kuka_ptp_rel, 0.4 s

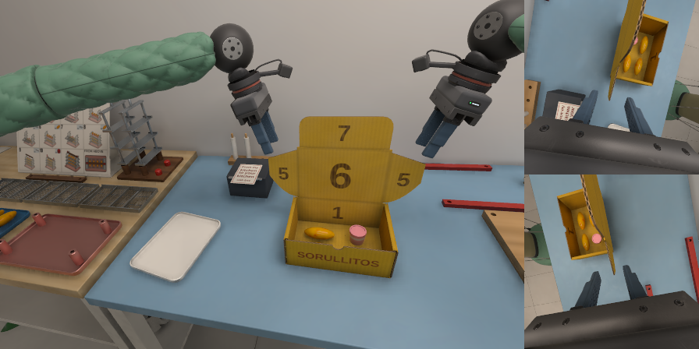R joints 96 50 -94 89 110 -81 -57, 858 -285 1032, -5 31 -95, 100 9 -2, 40. L joints 89 33 -84 94 98 -80 -26, 835 32 1029, 0 -31 -95, -100 -7 2, 49. Torso joints 644. Camera 304 -144 1310, 78 30 -55, 30 -95 -9

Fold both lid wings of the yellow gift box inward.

R: PTP_REL {A1 -1.52, A2 0.40, A3 -1.88, A4 2.66, A5 -2.59, A6 4.95, A7 8.59}
L: PTP_REL {A1 -2.41, A2 -0.75, A3 -0.67, A4 -0.28, A5 -1.82, A6 2.06, A7 0.87}
